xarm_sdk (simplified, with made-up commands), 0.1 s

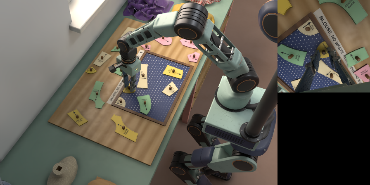R 487 54 40, 0 0 -100, 95 -31 0, 28. Base. Camera 62 887 1220, 25 -55 -80, -91 -42 0
arm.set_servo_cartesian([487.0, 54.5, 39.6, 179.8, 0.0, 71.9])
arm.set_gripper_position(171)
base.move(0.0, 0.0, 0.0)

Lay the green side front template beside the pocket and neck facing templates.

arm.set_servo_cartesian([487.0, 54.4, 49.6, 179.7, 0.0, 71.9])
